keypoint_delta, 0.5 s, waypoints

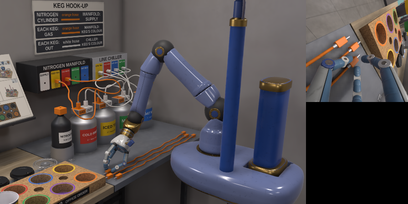R -170 674 1442, -42 70 -58, -91 -36 22, 25, tips 0 -20 146, 17 10 146, -18 11 146. Base. Camera 702, 1 26 97, 100 -2 0

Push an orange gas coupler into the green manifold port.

R500509500495499501503502499t500499501i500499500m500500500 B500500500
